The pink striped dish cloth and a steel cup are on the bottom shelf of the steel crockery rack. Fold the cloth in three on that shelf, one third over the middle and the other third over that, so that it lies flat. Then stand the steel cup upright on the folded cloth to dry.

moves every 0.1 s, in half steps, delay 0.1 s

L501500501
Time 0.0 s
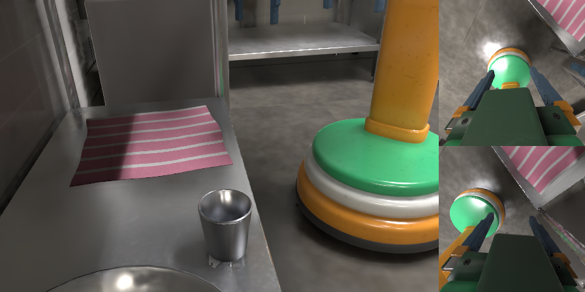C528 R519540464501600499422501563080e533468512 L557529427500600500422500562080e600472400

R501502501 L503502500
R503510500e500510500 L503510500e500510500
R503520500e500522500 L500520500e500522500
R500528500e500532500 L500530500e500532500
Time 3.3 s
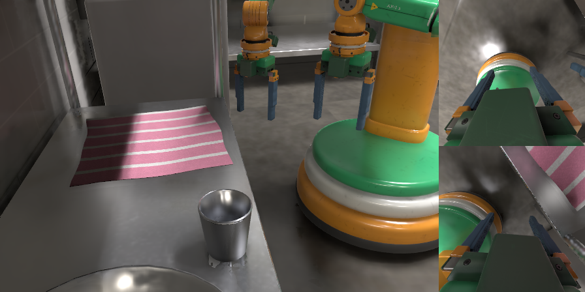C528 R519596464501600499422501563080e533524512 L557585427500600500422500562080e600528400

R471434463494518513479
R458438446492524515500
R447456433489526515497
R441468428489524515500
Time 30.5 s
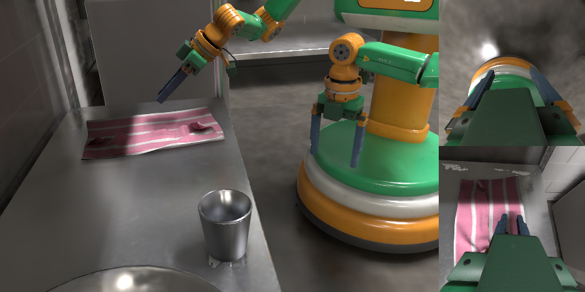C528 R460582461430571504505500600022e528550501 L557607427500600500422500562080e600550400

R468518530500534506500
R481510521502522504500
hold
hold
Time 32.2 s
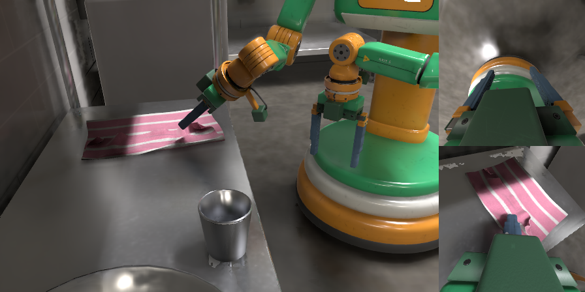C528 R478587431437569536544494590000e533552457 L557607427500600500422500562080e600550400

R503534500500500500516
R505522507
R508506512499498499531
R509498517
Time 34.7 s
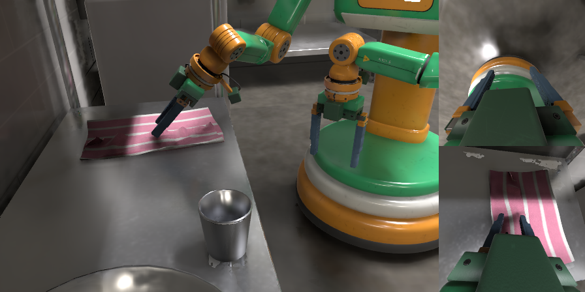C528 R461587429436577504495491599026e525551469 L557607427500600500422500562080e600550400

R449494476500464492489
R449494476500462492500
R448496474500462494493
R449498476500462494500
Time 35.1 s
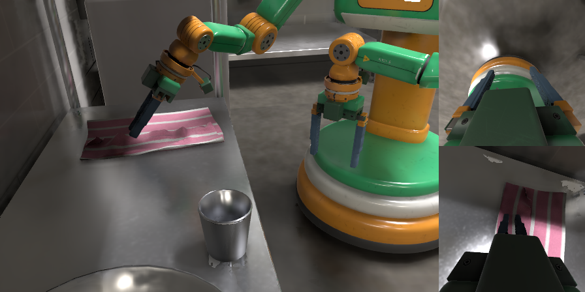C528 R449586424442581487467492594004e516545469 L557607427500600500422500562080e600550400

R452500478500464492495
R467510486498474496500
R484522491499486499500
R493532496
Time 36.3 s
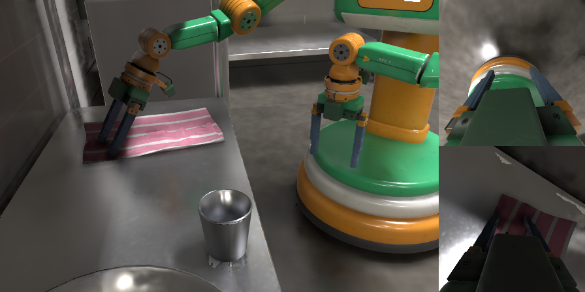C528 R437593424451583473446495584056e510535465 L557607427500600500422500562080e600550400

R490500520500500500500
R494500513
hold
hold
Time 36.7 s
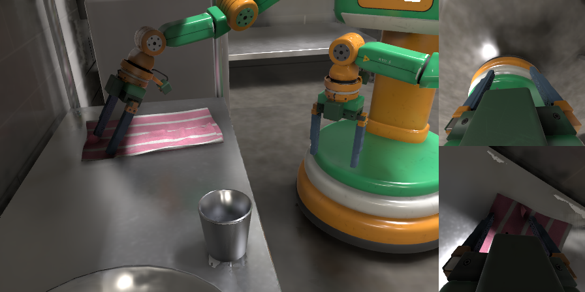C528 R434593428451583473446495584078e508533466 L557607427500600500422500562080e600550400

hold
hold
R503484500
R504468504501502501473
R511462521497514503500
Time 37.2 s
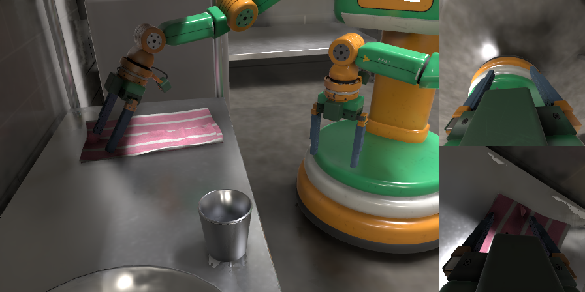C528 R434590428451583474447495584068e509535468 L557607427500600500422500562080e600550400

R519460541493524505462
R528462552492530506500
R530466556492534509491
R529474558493536507500
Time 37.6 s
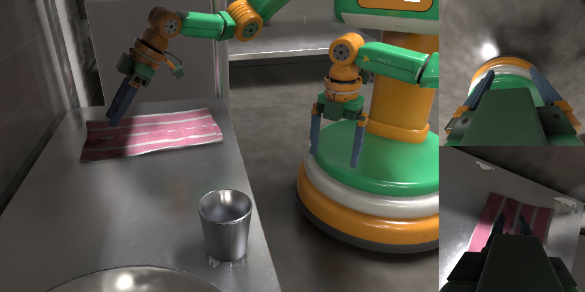C528 R439583437443580480463497593022e512542478 L557607427500600500422500562080e600550400

R529484558493536507500
R530492556495534509500
R530500556498534509500
R530506556499536507500
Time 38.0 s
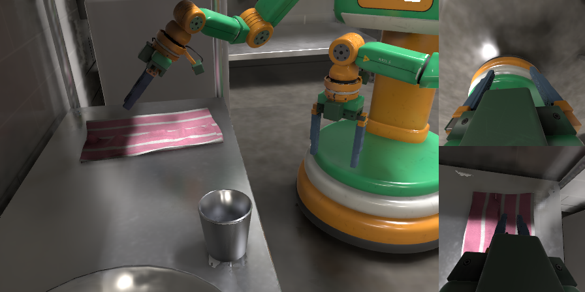C528 R446580449435575492488500599022e520548487 L557607427500600500422500562080e600550400

R530512556500536508500
R530518556502536510500
R530522554503534508500
R520516537503524506500
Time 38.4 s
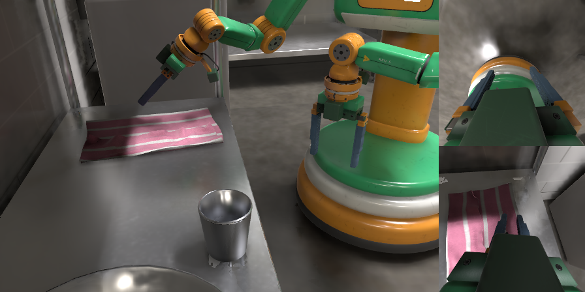C528 R453584462430570512517500599022e530554491 L557607427500600500422500562080e600550400

hold
R503502503
Re496498504
hold
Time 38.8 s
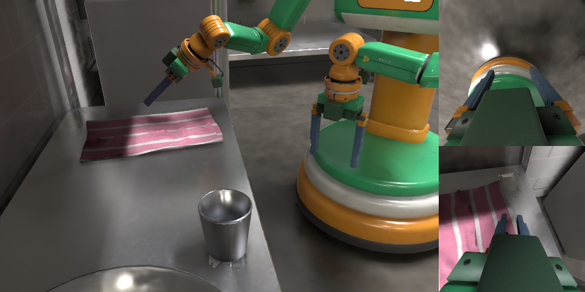C528 R454585464430570515521500598022e530554491 L557607427500600500422500562080e600550400

hold
R500510497499488499500
R501522493498478496500
R501530493501476496500
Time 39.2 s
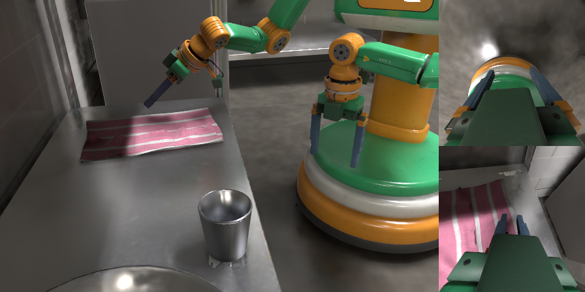C528 R454588464430571509513500599022e531554494 L557607427500600500422500562080e600550400

R503534494500482497500
R503532497500490497500
R501528499
hold
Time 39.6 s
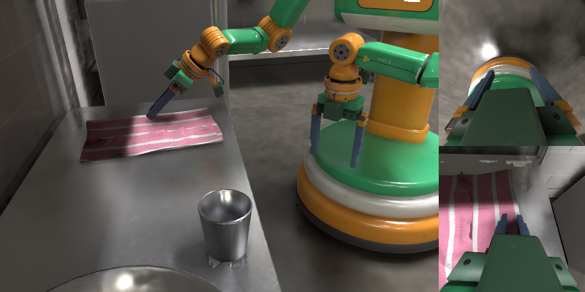C528 R454594463431572503504499600022e532554496 L557607427500600500422500562080e600550400

R504510501
hold
hold
R501510501500500497493
R501508501
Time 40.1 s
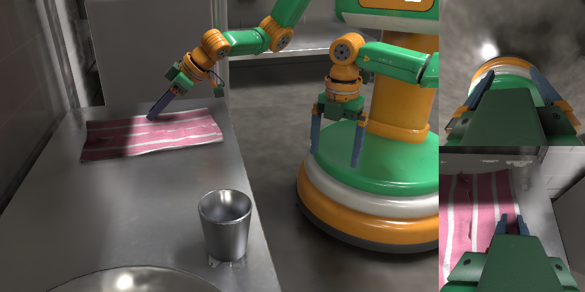C528 R454594463430571503504500600022e533554496 L557607427500600500422500562080e600550400

hold
hold
R503508500500500497494
hold
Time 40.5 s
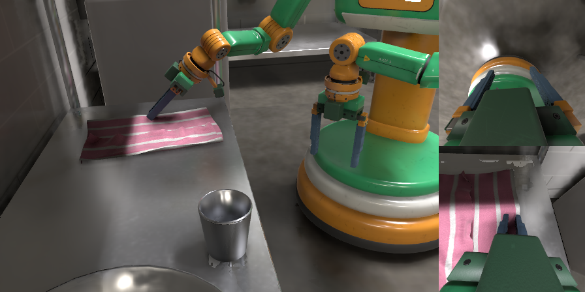C528 R454594463430571503504500600008e533554496 L557607427500600500422500562080e600550400

R501508501500500497495
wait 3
R501506501
hold
hold
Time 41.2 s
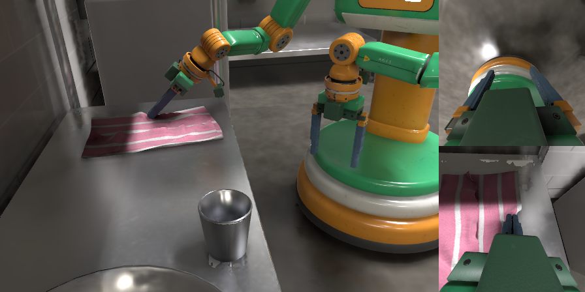C528 R454594463430572502503500600002e533554496 L557607427500600500422500562080e600550400

R503474494
R505442486
R506430476
R508438467
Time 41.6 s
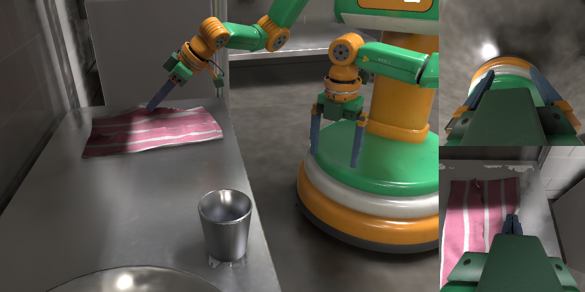C528 R455586461431572503503500600002e531554495 L557607427500600500422500562080e600550400

R509452457
R512466451
R513478447
R513492444499500501500
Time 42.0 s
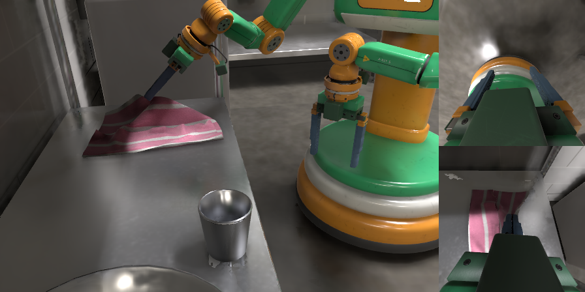C528 R457577451431572503504499600002e526553488 L557607427500600500422500562080e600550400

R511506446
R513518447
R512532451
R511544458
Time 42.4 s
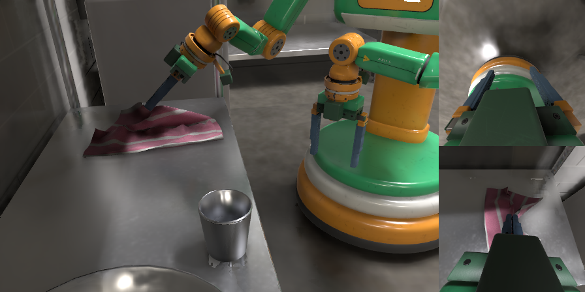C528 R459579439430572504504499600002e526553478 L557607427500600500422500562080e600550400

R508556470
R506558481
R504538490
hold
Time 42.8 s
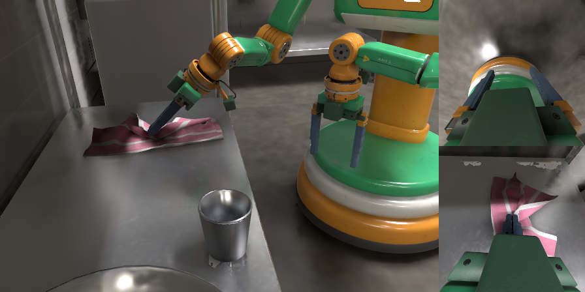C528 R460591433430572503504499600002e529555474 L557607427500600500422500562080e600550400

R501500501
hold
hold
hold
R503498494500500500512
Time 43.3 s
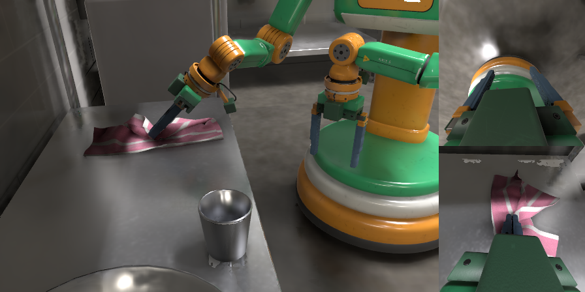C528 R460592433431572503504500600002e529555474 L557607427500600500422500562080e600550400

R504494490500500500520
R504484490e491494492
R501472496500502500503
R484464521500508494500
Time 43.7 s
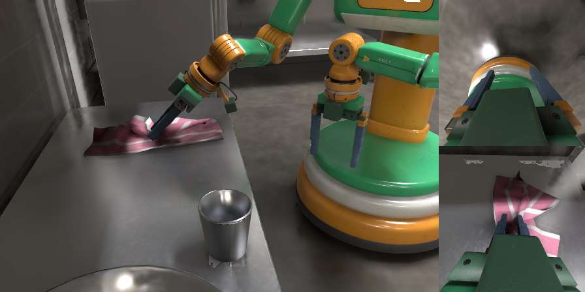C528 R461590431431572503504500600022e529554472 L557607427500600500422500562080e600550400

R466460547499516486500
R458468562498520482500
R457478566498522482500
R455492565496524483500
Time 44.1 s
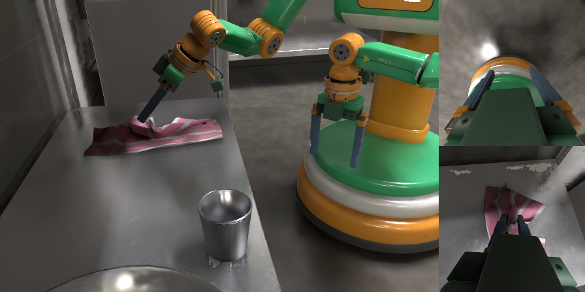C528 R454583439438578509514500599025e522550472 L557607427500600500422500562080e600550400

R454506563496524483503
R455520562496522483500
R460526553496520486500
R476516532497514492500
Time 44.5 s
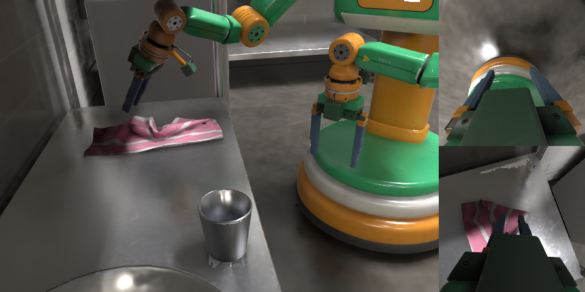C528 R444584453452586515531500595028e514543472 L557607427500600500422500562080e600550400

hold
hold
hold
hold
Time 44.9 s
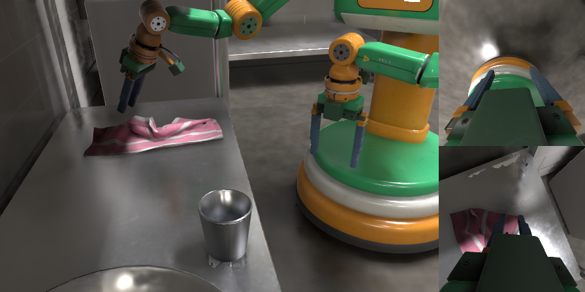C528 R441586457457589517536500593028e511540471 L557607427500600500422500562080e600550400

R501500499500496500500
R500496497500490497500
R501492496500480494500e501500496
R501488493501470493500e504502490
